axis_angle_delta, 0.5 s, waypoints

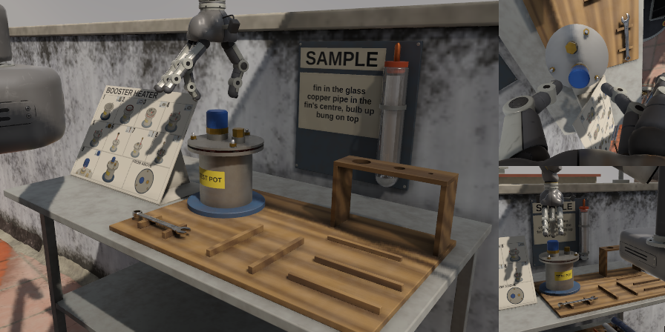R 635 250 288, 0 -2 -100, -97 23 0, 72, tips 0 -48 176, 30 124 157, 0 47 178, -30 122 159. Base. Camera -30 -565 385, 67 70 -26, 72 -69 0

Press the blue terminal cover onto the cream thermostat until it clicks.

position: -5.3 -0.6 4.8; rotation: -0.39 0.91 -0.12 0.2; gripper: 7.2; thumb: 0.0 0.0 0.0; index: 0.0 0.0 0.0; middle: 0.0 0.0 0.0; ring: 0.0 0.4 -0.4
base: 0.0 0.0 0.0
